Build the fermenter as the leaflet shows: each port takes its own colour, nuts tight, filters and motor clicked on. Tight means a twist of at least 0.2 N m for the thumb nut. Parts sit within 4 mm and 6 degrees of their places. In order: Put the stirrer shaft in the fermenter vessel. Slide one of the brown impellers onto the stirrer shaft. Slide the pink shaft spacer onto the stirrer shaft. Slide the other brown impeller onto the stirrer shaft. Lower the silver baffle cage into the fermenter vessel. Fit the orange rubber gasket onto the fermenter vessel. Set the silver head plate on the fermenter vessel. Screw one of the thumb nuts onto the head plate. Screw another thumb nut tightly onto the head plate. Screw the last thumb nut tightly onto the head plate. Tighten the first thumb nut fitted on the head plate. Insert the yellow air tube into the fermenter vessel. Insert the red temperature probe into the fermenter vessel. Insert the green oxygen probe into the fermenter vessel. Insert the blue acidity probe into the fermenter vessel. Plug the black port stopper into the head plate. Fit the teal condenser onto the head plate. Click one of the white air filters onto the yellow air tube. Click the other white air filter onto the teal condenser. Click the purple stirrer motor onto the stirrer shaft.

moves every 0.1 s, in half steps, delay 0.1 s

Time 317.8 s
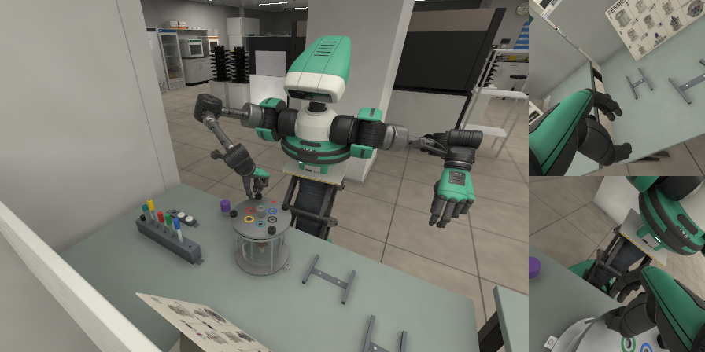C531 R490626432501600500552500585026t514525625i524567625m506566625r490541561l478540555e446561481 L620611381500600500545500589046t515484624i524423625m506423625r490460566l478461560e676594466

R556498459r500499503l500500502e536496454
R562500474m500494499r500500502l501500502e531498462
R542502504r500500502e509496491
R510500532i499497500
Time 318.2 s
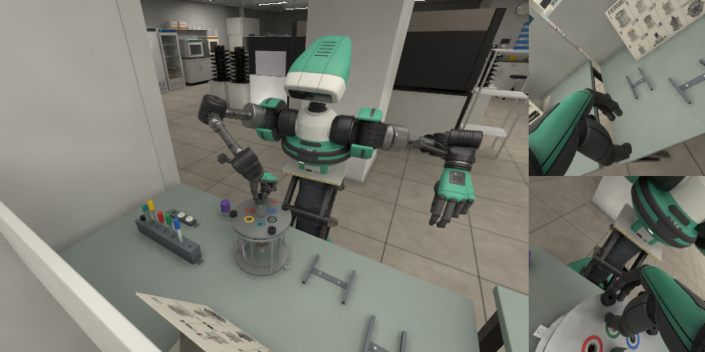C531 R499626425500600501552500585027t515526625i525569626m506567625r490540564l478539558e453560473 L621611381500600500545500589046t515484624i524423625m506423625r490460566l478461560e676594466

R470500546r500500501l500500501
R444498543r500500501e463498552
R441500522t504502500
R454500498t509508499m500501500
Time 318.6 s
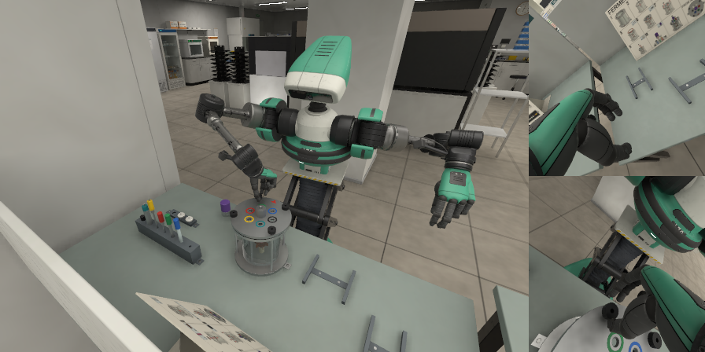C531 R495626432500600499552501585032t508520625i524566626m506566625r490540565l479539559e448560480 L621611381500600500545500589046t515484624i524423625m506423625r490460566l478461560e676594466

R492500469t503504499
R528500453
R556500459t499500500e536496454
R562500476m499494499e531494466
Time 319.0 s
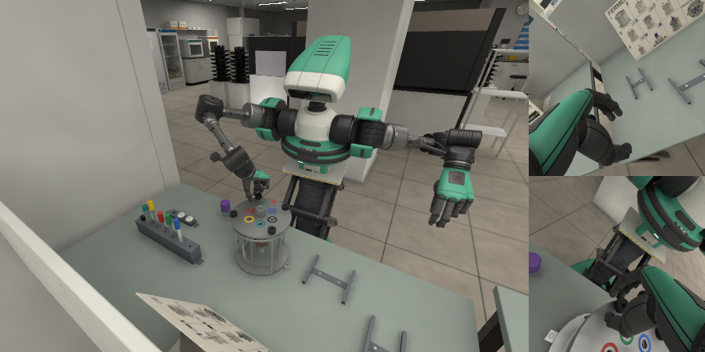C531 R492626428500600501552499585027t516527624i524566626m507573627r490540566l478539559e449561477 L620611381500600500545500589046t515484624i524423625m506423625r490460566l478461560e676594466

R542500504m499496499e511490491
R510502532
R470496544
R444500545
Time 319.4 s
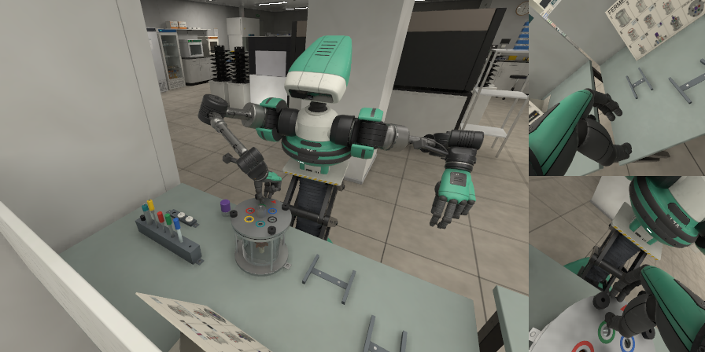C531 R501626427500600500552500585025t515527624i524567626m506567625r490540566l478539559e452559474 L621611381500600500545500589046t515484624i524423625m506423625r490460566l478461560e676594466

R439500522
R454500498t510508500e492502511
R492500469e515500478
R530500454t501501500e532500454
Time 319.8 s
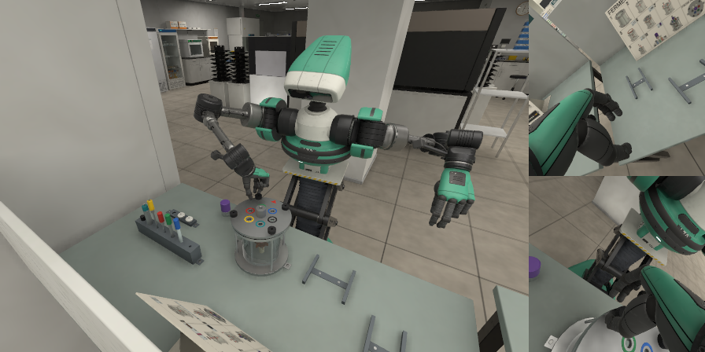C531 R490626432500600500552500585026t515526624i524567626m506567625r490540566l478539559e446561481 L621611381500600500545500589046t515484624i524423625m506423625r490460566l478461560e676594466

R556498461t499500500e534500454
R562500474e531496464
R542500502
R510500532
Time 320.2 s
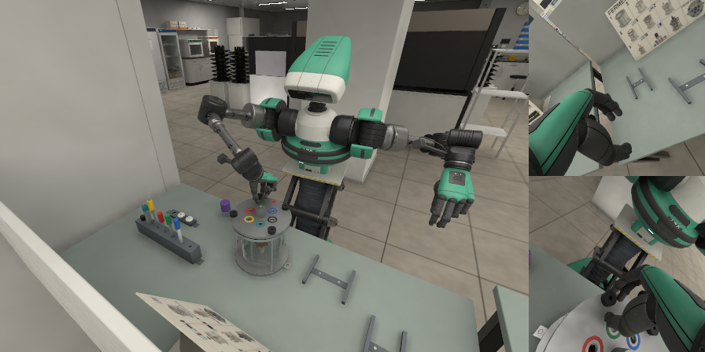C531 R499626425500600500552500585026t515527624i524569626m506567625r490540566l478539559e453560473 L621611381500600500545500589046t515484624i524423625m506423625r490460566l478461560e676594466

R470500546
R444500543e463498552
R439500522
R454500498t509508500
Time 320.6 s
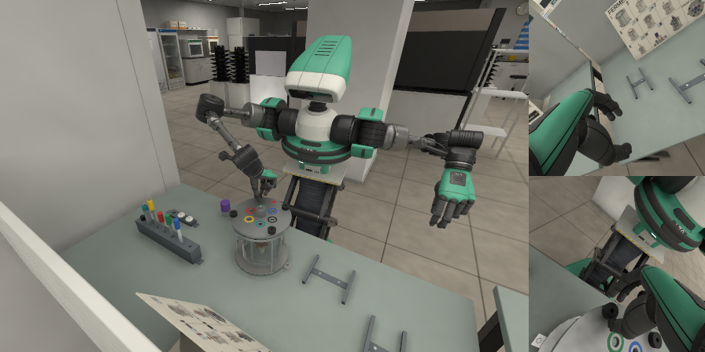C531 R495626432500600499552501585032t507520625i524567626m506567625r490540566l478539559e448560479 L621611381500600500545500589046t515484624i524423625m506423625r490460566l478461560e676594466

R492500471
R530500454t501501500
R556500459t499499500e536498454
R562500474t499499500e531494466
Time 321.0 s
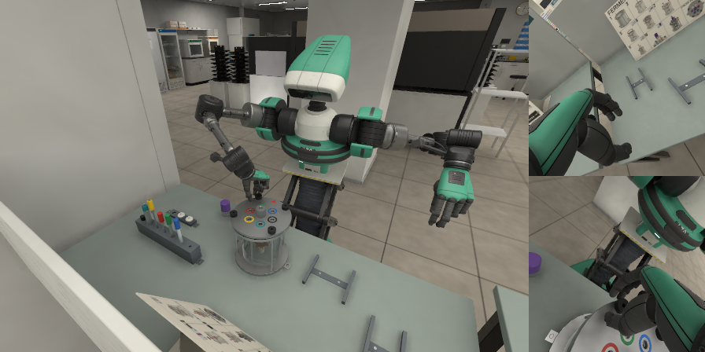C531 R492626428500600501552499585027t516528625i524567626m507572626r490540566l478539559e449561477 L620611381500600500545500589046t515484624i524423625m506423625r490460566l478461560e676593467

R542500504m500497499e511490491
R510500532
R470498546
R444500545
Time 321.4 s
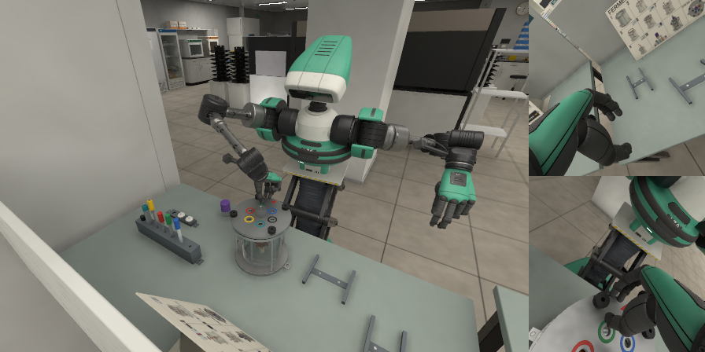C531 R501626427500600500552500585025t515527625i524567626m506566625r490540566l478539559e452560474 L621611380500600500545500589046t515484624i524423625m506423625r490460566l478461560e676594466

R439500522
R454500498t510509500e492502511
R492498469t504505499e515500478
R528498453t501501500e530500458
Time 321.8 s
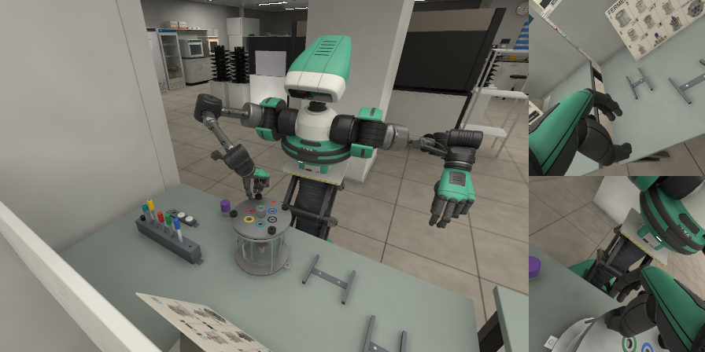C531 R490626432500600500552500585026t515526625i524567626m506566625r490540566l478539559e446561481 L621611381500600500545500589046t515484624i524423625m506423625r490460566l478461560e676594466

R556498459t499500500e537498452
R564502474t499499500e531494466
R542502504m500496499
R508500531
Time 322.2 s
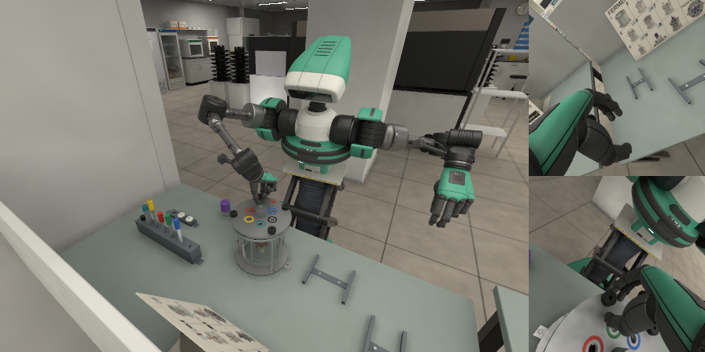C531 R499626425500600500552500585026t515527625i524569626m506567625r490540566l478539559e453560473 L621611381500600500545500589046t515484624i524423625m506423625r490460566l478461560e676594466

R470500544m500500501
R444500543m500501500
R441500522e475502535
R454500498t508508500e492500511
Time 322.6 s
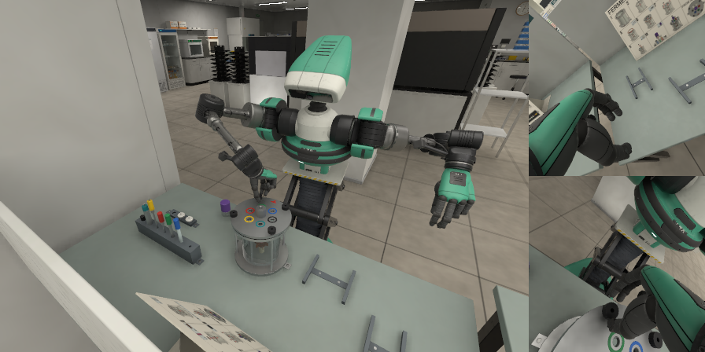C531 R495626432500600499552501585032t508520625i524567626m506567626r490540566l478539559e447560479 L621611381500600500545500589046t515484624i524423625m506423625r490460566l478461560e676594466

R492498469e515502476
R530500456t500501500e530502456
R556500461e534500454
R562500472m499494499e531500462
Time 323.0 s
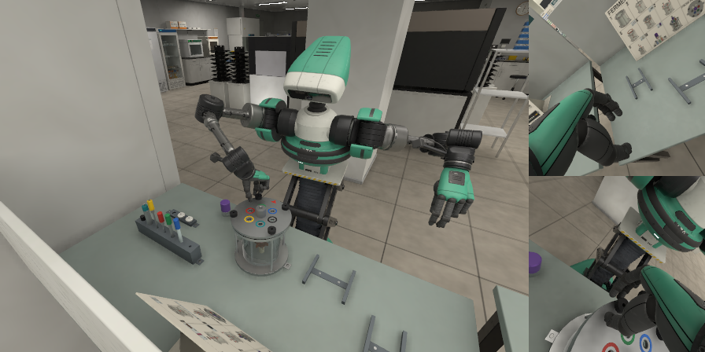C531 R492626428500600501552499585027t516527625i524567626m507572626r490540566l479539559e449561477 L620611381500600500545500589046t515484624i524423625m506423625r490460566l478461560e676594466

R543500483e519500478
Rm500499500e507498493
hold
hold
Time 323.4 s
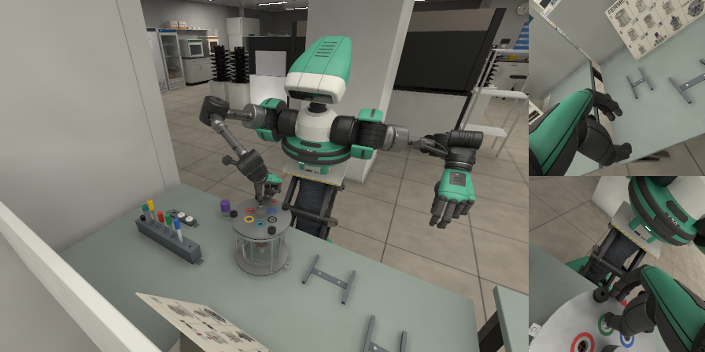C531 R501627424500600501552500585025t515527625i524567626m506567625r490540566l479539559e454561472 L621611381500600500545500589046t515484624i524423625m506423625r490460566l478461560e676594466

hold
hold
R500500518
R495500538
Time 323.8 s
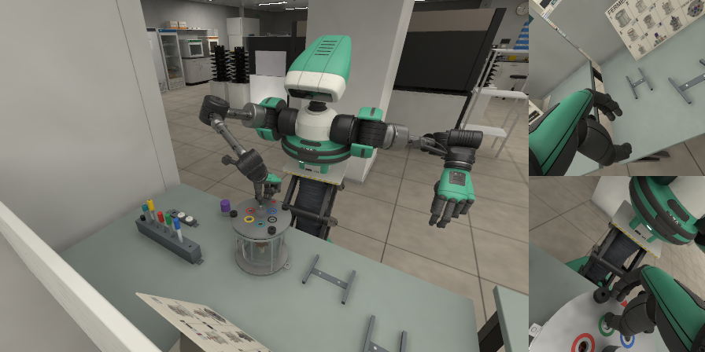C531 R501626424500600500552500585025t515527625i524566626m506567625r490540566l479539559e454560472 L621611381500600500545500589046t515484624i524423625m506423625r490460566l478461560e676593466

R470498546
R446498543i500501500e463502550
R441500522t505502500e475500537
R454502498t510508499e492502511
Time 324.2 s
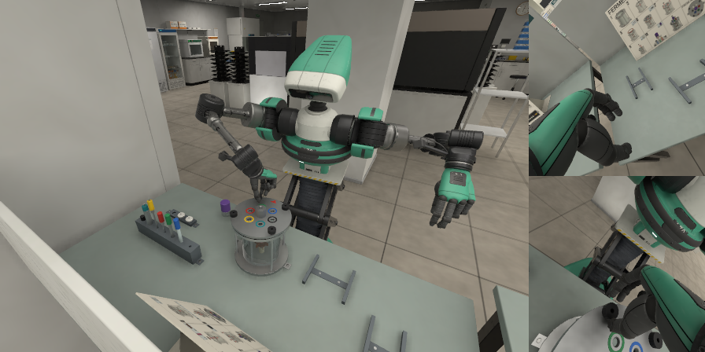C531 R496626432500600499552501585032t507520625i524566626m506567625r490540566l479539559e448560480 L621611381500600500545500589046t515484624i524423625m506423625r490460566l478461560e676594466

R490498468t504505499e513502479
R528500455t501501500e530502456
R556500461t499499500e537498452
R564502474e529502463
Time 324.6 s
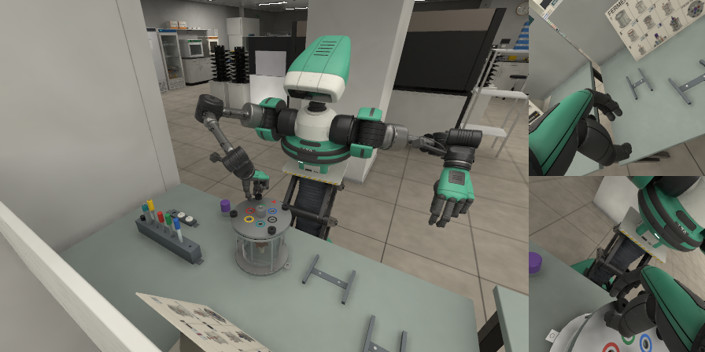C531 R492626428500600501552499585027t516528624i524567626m507573627r490540566l479539559e449560477 L620610381500600500545500589046t515484624i524423625m506423625r490460566l478461560e676594466

R542500502i499496499m499496499e509496491
R510500530t499500500i499494499m500499500
R470500544
R444500543i500499500
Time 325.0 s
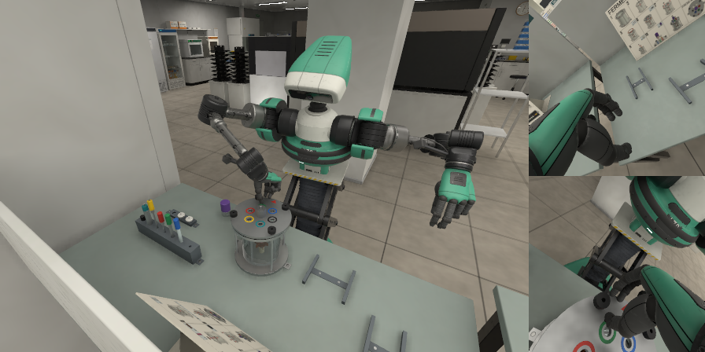C531 R501627428500600500552500585025t515527624i524567625m506567625r490540566l479539559e452560474 L621611381500600500545500589046t515484624i524423625m506423625r490460566l478461560e676594466

R439500522t504502500i500501500e473502539
R454500498t509508500e492500511
R492500471t505505500e515500478
R530500456t501501500e530502456
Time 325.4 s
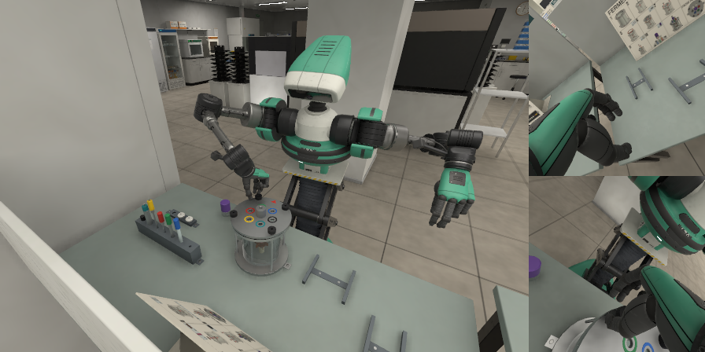C531 R490626432500600500552500585026t515526624i524566625m506567625r490540566l479539559e446560481 L621611381500600500545500589046t515484624i524423625m506423625r490460566l478461560e676594466

R556500459e535504452
R562500474t498498500e531498462
R544502500m498488497e509496491
R513502524m497486496e487494519
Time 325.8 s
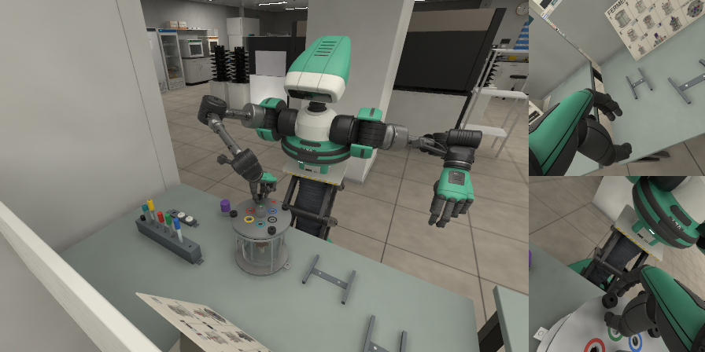C531 R498626426500600501552499586030t516527624i524568626m508576628r490540566l479539559e452561473 L621611381500600500545500589046t515484624i524423625m506423625r490460566l478461560e676594466

R471502539m498488496e468496542
R442500541m499492497e463498552
R438500524m500499500
R453500502t507507500m501504502
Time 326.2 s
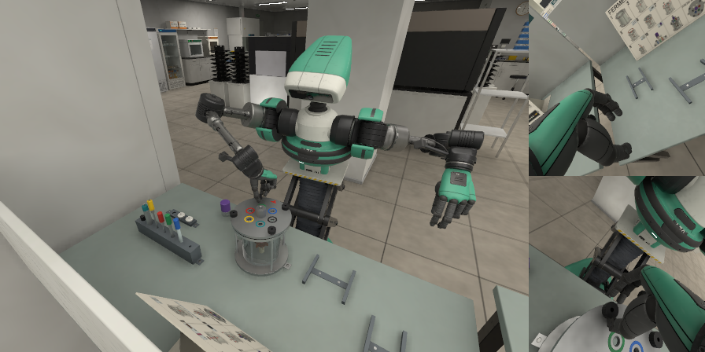C531 R495627431500600499552501585029t509521625i524567625m506562623r490540566l479539559e448559479 L621611381500600500545500589046t515484624i524423625m506423625r490460566l478461560e676594466

R492500471t504505500m501505502
R528500453t501502500
R556500459t499500500e537498452
R564502474e531494466
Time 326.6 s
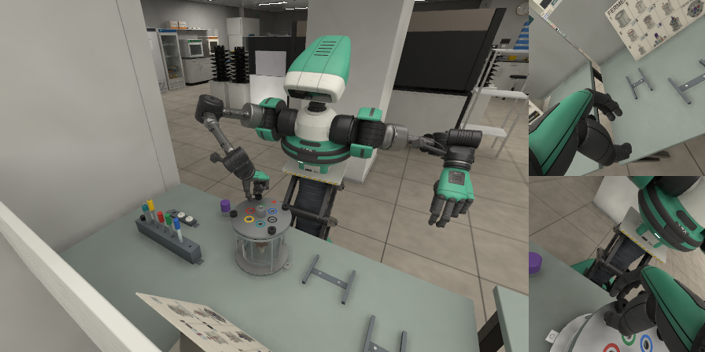C531 R492627428500600501552499585027t517528624i524567625m508573627r490540566l479539559e449561477 L620611381500600500545500589046t515484624i524423625m506423625r490460566l478461560e676594466

R544502500t499499500m498488497
R511502524m497486496
R471500539m498488497
R444500541m499492497e463498552
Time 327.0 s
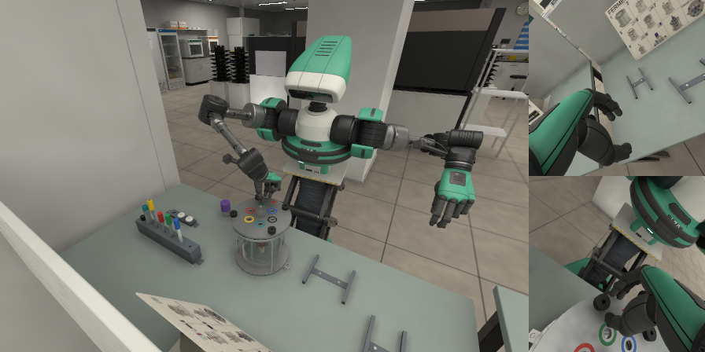C531 R501627428500600501552500585026t515527624i524567625m507569626r490540566l479539559e452560474 L621611381500600500545500589046t515484624i524423625m506423625r490460566l478461560e676594466

R438500524m500500501e475498537
R453500502t509507499m500504501
R492500471m501505501
R528500453t501501500
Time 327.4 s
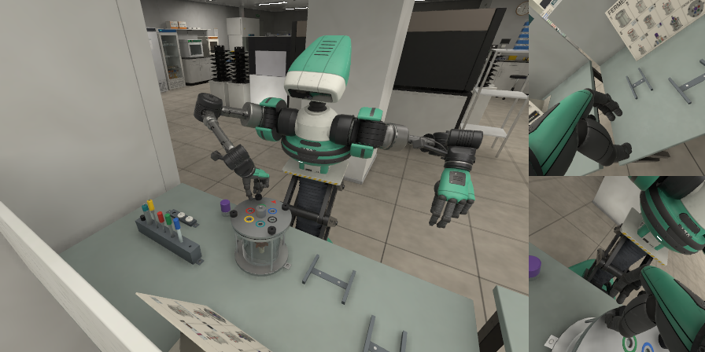C531 R490627432500600500552500585024t515526624i524567625m506564625r490540566l479539559e446560481 L621611381500600500545500589046t515484624i524423625m506423625r490460566l478461560e676594466

R554500459e536496454
R564500474m498494499
R549500498t499500500m497494498
R513502524t499505499i499496499m498492497r500500499l500500499
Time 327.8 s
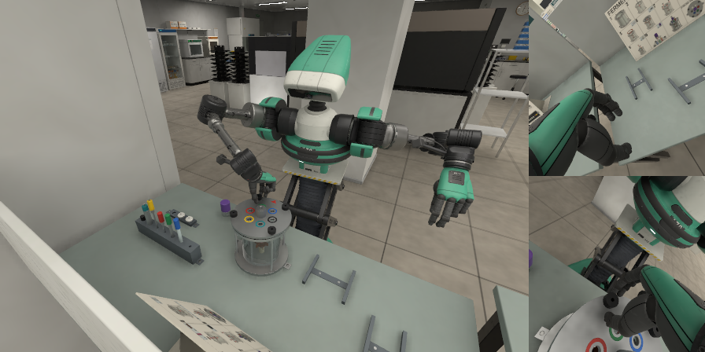C531 R498627426500600501552499586031t516527624i524569626m508577627r490540566l479539559e452560473 L620610381500600500545500589046t515484624i524423625m506423625r490460566l478461560e676593466

R470500540t500509498i499495499m499493497r500500497l500500497
R444500543t501510498i500495499m500495499l501500497e463496554
R438500526t505509498r500500497l501501497
R449500503t511501501i501504501m500499501r500500502l500500502
